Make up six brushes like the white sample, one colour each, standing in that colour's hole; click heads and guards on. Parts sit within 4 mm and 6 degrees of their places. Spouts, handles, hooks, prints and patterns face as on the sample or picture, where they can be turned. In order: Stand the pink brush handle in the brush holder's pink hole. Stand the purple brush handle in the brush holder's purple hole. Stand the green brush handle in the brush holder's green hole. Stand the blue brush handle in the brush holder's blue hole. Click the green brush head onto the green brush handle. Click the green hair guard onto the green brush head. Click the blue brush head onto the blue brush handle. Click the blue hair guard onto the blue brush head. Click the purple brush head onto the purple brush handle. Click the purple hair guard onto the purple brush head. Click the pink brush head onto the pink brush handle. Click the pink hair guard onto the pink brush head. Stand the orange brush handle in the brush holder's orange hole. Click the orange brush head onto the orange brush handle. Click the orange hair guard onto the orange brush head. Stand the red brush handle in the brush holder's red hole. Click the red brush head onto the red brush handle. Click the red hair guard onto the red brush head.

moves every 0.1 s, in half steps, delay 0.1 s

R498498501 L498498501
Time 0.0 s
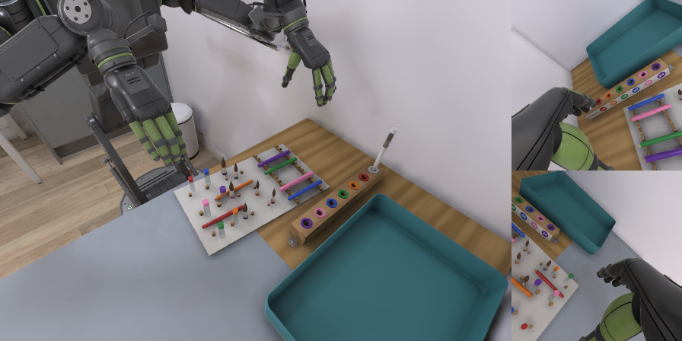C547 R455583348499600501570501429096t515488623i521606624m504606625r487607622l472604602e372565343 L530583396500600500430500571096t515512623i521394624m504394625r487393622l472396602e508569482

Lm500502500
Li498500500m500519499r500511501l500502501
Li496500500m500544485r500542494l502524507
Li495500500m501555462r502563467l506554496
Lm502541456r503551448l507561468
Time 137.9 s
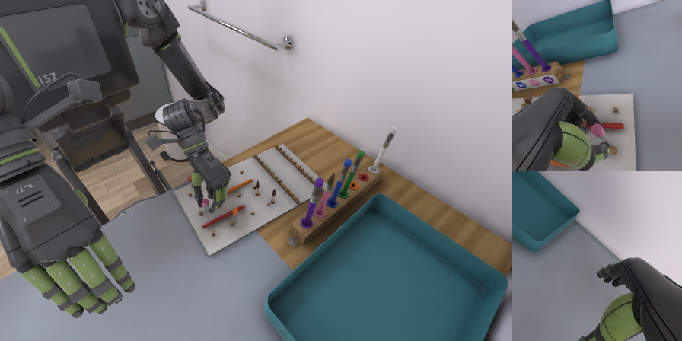C547 R450583289499600501570501429096t515488623i521606624m504606625r487607622l472604602e366565284 L471631343483595473413499550007t515469625i515438626m507456575r490460566l479460559e462619439

Lt500495500i501507500
Lt500499499i500503499
Lt500495498i501507497m500500499r500500499
Lt501490497i502510496m500500497r500500497l500500498
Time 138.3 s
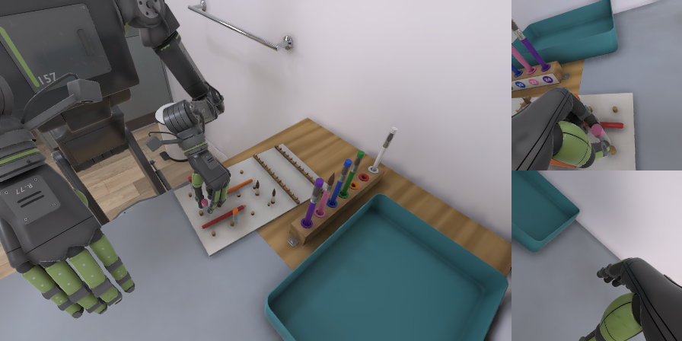C547 R450583288499600501570501429096t515488623i521606624m504606625r487607622l472604602e366565284 L471632343483595473413499550004t515469625i516442626m507456575r490460566l479460559e462619439

L499488503t501487496i502512496
L501476502m500500497r500500497l501500497
L504458500m500500497r500500497
L513444500500504500500m500500497l501499498e531484476
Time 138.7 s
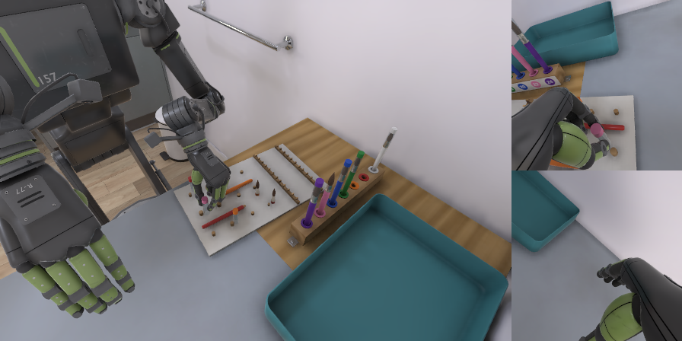C547 R450583289499600501570501429096t515488623i521606624m504606625r487607622l472604602e366565284 L471628343483595473413499550003t515467624i516442626m507456571r490460562l479460557e463618438

L538434499500512500500m500500497r500500497l500500498
L560432499500518500500
L572436500500522500500m500500497r500499497l500500498
L576440500500524500500
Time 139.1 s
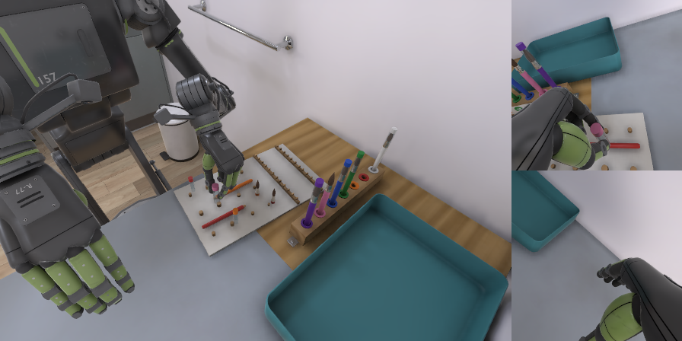C547 R450583288499600501570501429096t515488623i521606624m504606625r487607622l472604602e366565284 L481615343481595475419499558003t515467624i516442626m507456568r490460559l479460554e472613434

L578444499499524498500m500500497r500499498l500499498
L580444499499524498500
L580446499500522500500m500500497r499499498l500499498
L581446498498522501500
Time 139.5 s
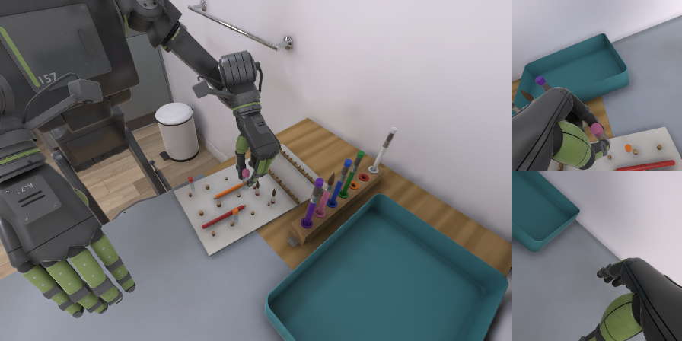C547 R450583289499600501570501429096t515488623i521606624m504606625r487607622l472604602e366565284 L499603342477595479431499572003t515467624i516442626m507456565r490459557l478459552e484603433

L580448499498524501500
L580448499499524498500
L580448499499522498500
L579448497499522498500
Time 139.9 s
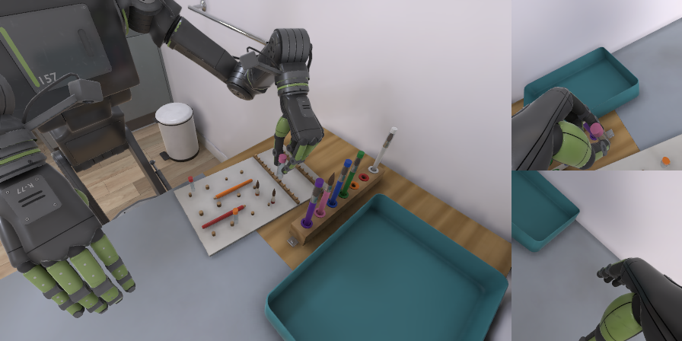C547 R450583289499600501570501429096t515488623i521606624m504606625r487607622l472604602e366565284 L517592342473595483445499584003t515467624i516442626m507456563r490458556l478459551e493592429

L581450498499524498500
L580452499500524500500
L577460498500524500500
L572470496499524498500
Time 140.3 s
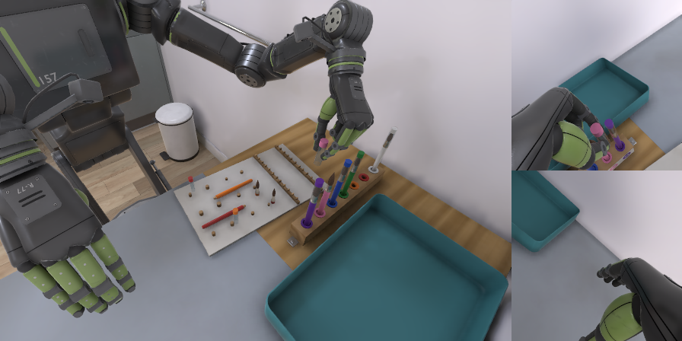C547 R450583289499600501570501429096t515488623i521606624m504606625r487607622l472604602e366565284 L535581341470595488462499592003t515467624i516442626m507456563r490458556l478459551e500577421

L553492498499518498500
L531518500501512497500
L514528502501506497500
L504522503
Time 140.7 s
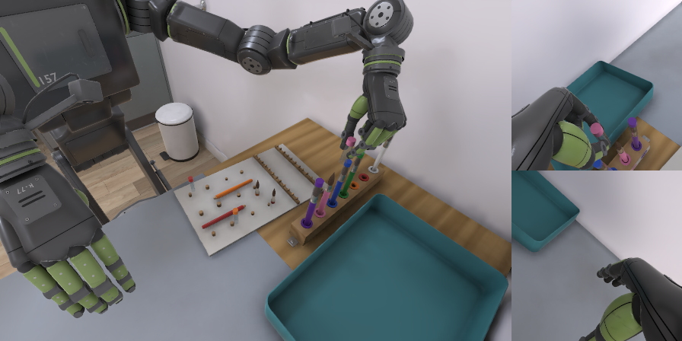C547 R450583289499600501570501429096t515488623i521606624m504606625r487607622l472604602e366565284 L546582341469595492474499597003t515467624i516442626m507456563r490458556l478459551e502563413

L499512503
hold
hold
L496498500
hold
